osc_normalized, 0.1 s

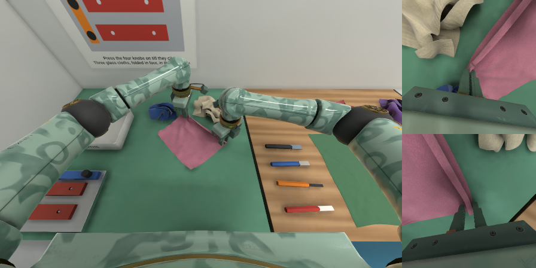R 466 -95 817, -1 1 -100, 64 -77 -1, 19. L 591 70 842, 0 -1 -100, -98 21 0, 2. Base. Head 0 55. Camera 168 0 1291, 57 0 -82, 0 -100 0

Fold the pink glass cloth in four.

[0.003, 0.000, -0.004, 0.000, -0.007, 0.000, 0.71, 0.000, 0.000, 0.000, 0.000, 0.000, 0.000, 0.91, 0.000, 0.000, 0.000, 0.000, 0.000]
